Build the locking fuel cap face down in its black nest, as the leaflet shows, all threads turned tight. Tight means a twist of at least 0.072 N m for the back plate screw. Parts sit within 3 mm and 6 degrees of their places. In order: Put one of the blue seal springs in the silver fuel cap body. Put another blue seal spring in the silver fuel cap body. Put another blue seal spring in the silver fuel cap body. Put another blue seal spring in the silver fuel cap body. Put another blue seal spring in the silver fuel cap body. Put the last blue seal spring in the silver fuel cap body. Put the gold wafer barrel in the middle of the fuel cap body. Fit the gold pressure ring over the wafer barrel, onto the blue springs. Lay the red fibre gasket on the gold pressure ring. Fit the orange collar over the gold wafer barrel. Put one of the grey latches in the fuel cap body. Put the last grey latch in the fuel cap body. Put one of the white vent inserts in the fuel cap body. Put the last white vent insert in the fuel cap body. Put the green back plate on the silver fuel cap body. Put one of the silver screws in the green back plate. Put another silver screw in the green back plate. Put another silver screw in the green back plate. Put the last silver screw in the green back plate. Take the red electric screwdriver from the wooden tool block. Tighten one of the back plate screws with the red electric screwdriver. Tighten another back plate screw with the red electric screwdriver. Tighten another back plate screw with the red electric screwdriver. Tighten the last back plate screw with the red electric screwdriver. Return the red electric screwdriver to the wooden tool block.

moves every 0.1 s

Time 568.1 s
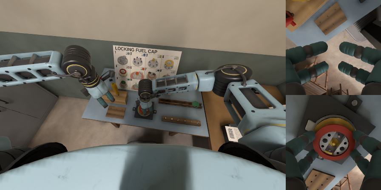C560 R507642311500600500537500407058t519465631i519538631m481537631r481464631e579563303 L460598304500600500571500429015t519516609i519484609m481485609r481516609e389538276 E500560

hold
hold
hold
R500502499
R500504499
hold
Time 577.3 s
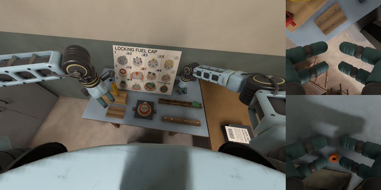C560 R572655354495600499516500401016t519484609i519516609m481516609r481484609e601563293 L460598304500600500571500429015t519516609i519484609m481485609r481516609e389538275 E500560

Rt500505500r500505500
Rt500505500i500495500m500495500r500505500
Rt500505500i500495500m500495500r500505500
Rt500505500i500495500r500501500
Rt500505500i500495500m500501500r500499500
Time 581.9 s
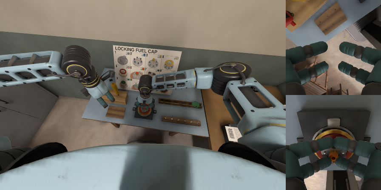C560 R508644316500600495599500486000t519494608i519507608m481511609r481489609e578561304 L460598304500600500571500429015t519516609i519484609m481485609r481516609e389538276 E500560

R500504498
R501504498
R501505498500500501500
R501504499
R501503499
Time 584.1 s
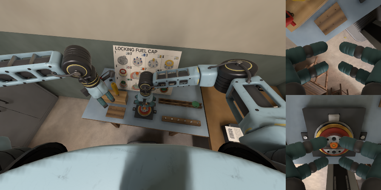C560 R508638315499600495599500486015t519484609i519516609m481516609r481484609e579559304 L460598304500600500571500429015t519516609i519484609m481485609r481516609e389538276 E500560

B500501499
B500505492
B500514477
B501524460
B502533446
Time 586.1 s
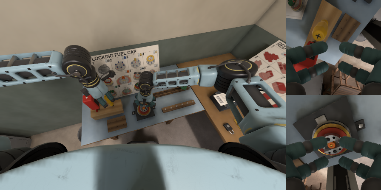C560 R508638315499600495599500486015t519484609i519516609m481516609r481484609e580559304 L460598304500600500571500429015t519516609i519484609m481485609r481516609e389538276 E500560

hold
hold
R509491502 L495497505500489500500t500504500i500496500m500496500r500504500
R518482504501500500500 L488495512500476500500
R532471508 L479491520500460500500
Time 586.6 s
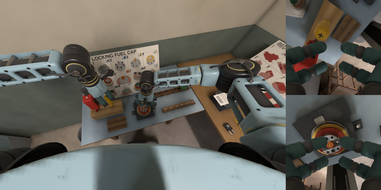C560 R509636316499600495599500486015t519484609i519516609m481516609r481484609e581557304 L458598305500600500576500435020t519518609i519482609m481482609r481518609e388538275 E500560

R543465512502500500500 L473490525500447500500
R555467515502500499500 L468489528500439500500
R562474517502500499500 L465490529500435501500
R568485519502500499500 L464491529500433501500e494498489
R570494520502500499500 L463493528500432501500e495497490
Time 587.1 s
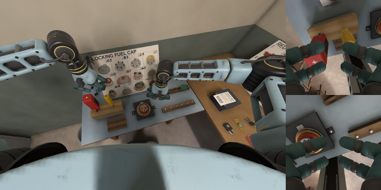C560 R529625322499600498599501486015t519484609i519516609m481516609r481484609e599550297 L446594316500600500600500506023t519519609i519481609m481481609r481520609e385539270 E500560

R567501519 L463494526501432501500
R559504516501500499500 L464496524501432501500
R541504511501500499500 L465498522501432501500
R524502505 L466502521500432501500
R510501502 L468507519500432501500
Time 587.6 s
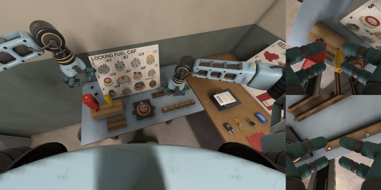C560 R549625328499600500599501486015t519484609i519516609m481516609r481484609e611549288 L432593326500600500556500583023t519519609i519481609m481481609r481520609e383538266 E500560

L471513517500432500500
L476520514501432500500e499504499
L480525511501432501500e499503499
L486530507501432501500e500503501
L489535505500435501500
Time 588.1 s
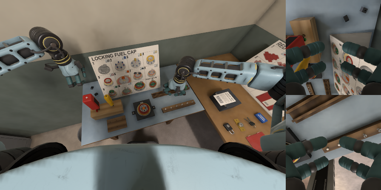C560 R550626328500600500599500486015t519484609i519516609m481516609r481484609e611549288 L423601331500600500470500595023t519519609i519481609m481481609r481520609e383540266 E500560

L490547507500451500500
L490559509500470500500
L488569512501486500500
L487574513
L487576513
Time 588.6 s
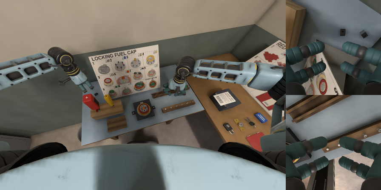C560 R550626328500600500599500486015t519484609i519516609m481516609r481484609e611549288 L419623335500600499432501574023t519519609i519480609m481481609r481520609e385546270 E500560

L487575513
L488568512e517522523
L490559510
L493543506
L497529502
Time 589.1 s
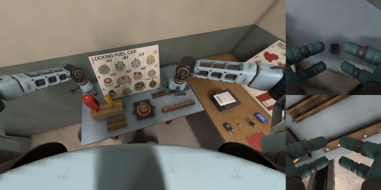C560 R550626328500600500599500486015t519484609i519516609m481516609r481484609e611549288 L414648340500600499432501573023t519519609i519480609m481481609r481520609e391554278 E500560

L499515500
hold
hold
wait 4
L501499499
hold
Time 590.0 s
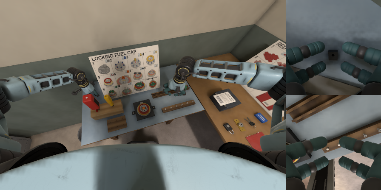C560 R550626328500600500599500486015t519484609i519516609m481516609r481484609e611549288 L414652340500600500432500574023t519519609i519480609m481481609r481520609e392556279 E500560

hold
L501502498
L500506497500499500500
L500509497
L500509498
hold
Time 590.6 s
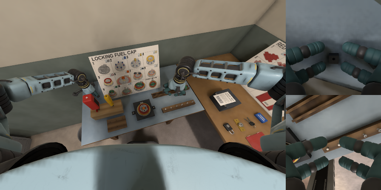C560 R550626328500600500599500486015t519484609i519516609m481516609r481484609e611549288 L414655340500600500432500573023t519519609i519480609m481481609r481520609e393557279 E500560

hold
hold
hold
Lt500495501i500505500m500505500r500495500
hold
Lt500495500i500505500m500505500r500495500
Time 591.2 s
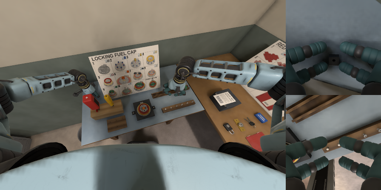C560 R550626328500600500599500486015t519484609i519516609m481516609r481484609e611549288 L414655340500600500432500573015t519515610i519484609m481484609r481516609e393557280 E500560

Lt500495500i500505500m500505500r500495500
Lt500495500i500505500m500505500r500495500
Lt500495500i500505500m500505500r500495500
Lt500495500i500505500m500505500r500495500
Lt500495500i500505500m500501500r500501500
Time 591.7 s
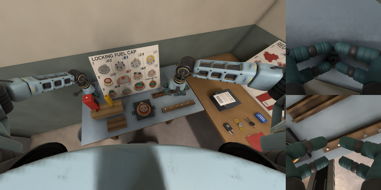C560 R550626328500600500599500486015t519484609i519516609m481516609r481484609e611549288 L414655340500600500432500573002t519508609i519491609m481489610r481511610e393557280 E500560

Lt500495500i500505500
L500501499t500499499i500501499m500502498r500498498
Lt500498497i500504496m500506496r500493496
Lt500500498i500501498m500503498r500495498
hold
Lr500496498
hold
L501497499
L501491499
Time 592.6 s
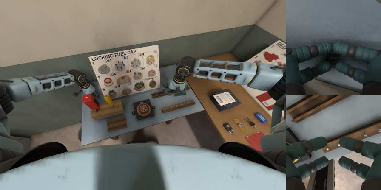C560 R550626328500600500599500486015t519484609i519516609m481516609r481484609e611549288 L414655340500600500432500573000t519507608i519493608m481489609r481511609e393557280 E500560

L502476499500502501500
L503459498500503501500
L504442498500505500500
L506430498500505500500
L506423498499506500500
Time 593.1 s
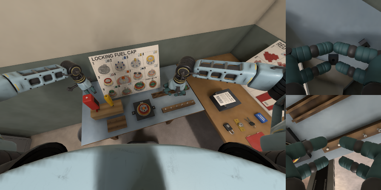C560 R550626328500600500599500486015t519484609i519516609m481516609r481484609e611549288 L415637340500600501435499576000t519507608i519493608m481489609r481511610e389551275 E500560

L508420497499506500500
Re499500501 L514421495499507500500e494475490
L523425492499507500500
L539437487499507500500
L554452482499507500500
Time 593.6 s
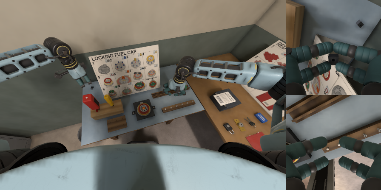C560 R550626328500600500599500486015t519484609i519516609m481516609r481484609e611549288 L423609337500600501442499581000t519507608i519493608m481489609r481511610e386542271 E500560

L567470478499507500500
L573484476499507500500
L577493475499507500500
L578497474499507499500e528492535
L579499474499507499500
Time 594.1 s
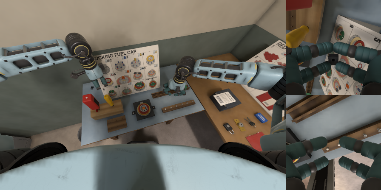C560 R550626328500600500599500486015t519484609i519516609m481516609r481484609e611549288 L451604329499600500449499586000t519507608i519493608m481489609r481511610e391539279 E500560

L579499474499507499500
L579500473500507499500
L580500473500507499500
L580501473500507499500
L579503474500507499500
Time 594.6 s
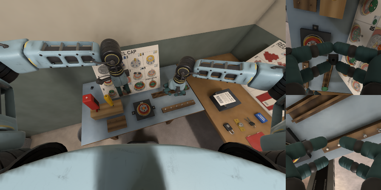C560 R550626328500600500599500486015t519484609i519516609m481516609r481484609e611549288 L480604320499600500457499590000t519507608i519493608m481489609r481511610e407537294 E500560

L576512474499507499500e561502531
L571523476500506499500e563510527
L559541480500506499500e554518520
Re499498501 L545557484500506498500
L529570489500507498500
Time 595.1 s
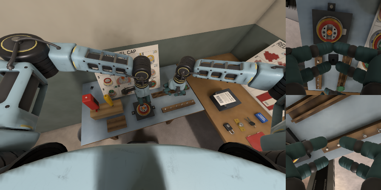C560 R549626328500600500599500486015t519484609i519516609m481516609r481484609e611549288 L504617313498600500465500594000t519507608i519493608m481489609r481511610e429541304 E500560

L518574493500507498500
L510570495501506499500
L507561496501505499500
L504546497501504499500
L502531497
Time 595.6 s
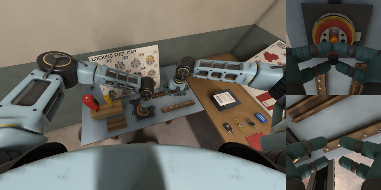C560 R549626328500600500599500486015t519484609i519516609m481516609r481484609e611549288 L508641312499600499472500596000t519507608i519493608m481489609r481511610e438554305 E500560

L500517498
hold
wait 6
L499500499
hold
hold
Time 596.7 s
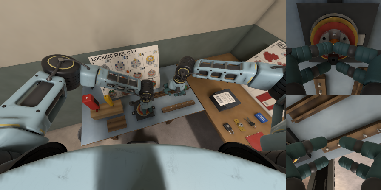C560 R549626328500600500599500486015t519484609i519516609m481516609r481484609e611549288 L508644312500600500472500596000t519507608i519493608m481489609r481511610e439557305 E500560

L497501499
L496501500
L496503500
L498503499
L499504499
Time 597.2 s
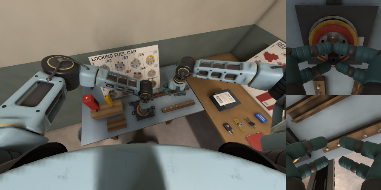C560 R549626328500600500599500486015t519484609i519516609m481516609r481484609e611549288 L507645312500600500472500596000t519507608i519493608m481489609r481511610e438557305 E500560

L499504499
L499503499
hold
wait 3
Lt500503501i500498500m500501499r500499499
Lt500509500i500492500m500496499r500504499
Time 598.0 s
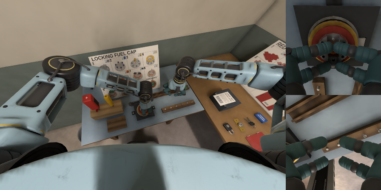C560 R549626328500600500599500486015t519484609i519516609m481516609r481484609e611549288 L507646312500600500472500596000t519507608i519493608m481489609r481511610e439558305 E500560

Lt500512501i500488501m500492500r500508500
Lt500510500m500492500r500508500
hold
hold
Lt500501500
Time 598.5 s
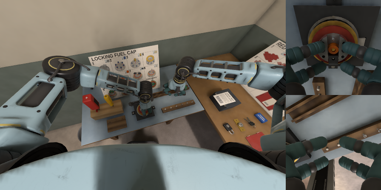C560 R549626328500600500599500486015t519484609i519516609m481516609r481484609e611549288 L507646312500600500472500596022t519519609i519481609m481481609r481519609e439558305 E500560

hold
L499495499
L499488499
L498474499500497500500
L497459499500493500500
L495444500500489500500
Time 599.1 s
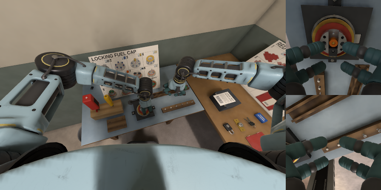C560 R549626328500600500599500486015t519484609i519516609m481516609r481484609e611549288 L507638312500600500469500595023t519520609i519481609m481481609r481519609e437554305 E500560

L492433501500487500500
L487427503500486500500
L479427505500485500500
L465437511499485500500
L451450517499485500500
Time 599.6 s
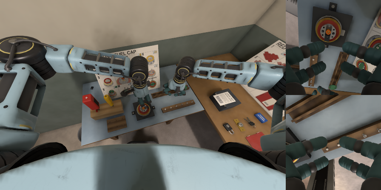C560 R549626328499600500599500486015t519484609i519516609m481516609r481484609e611549288 L500612314501600501451500587023t519520609i519481609m481481609r481519609e427542304 E500560

L438468522499484501500
L430482525499484501500
L426492527499484501500e447494470
L425496528500484501500
L425499528500484501500
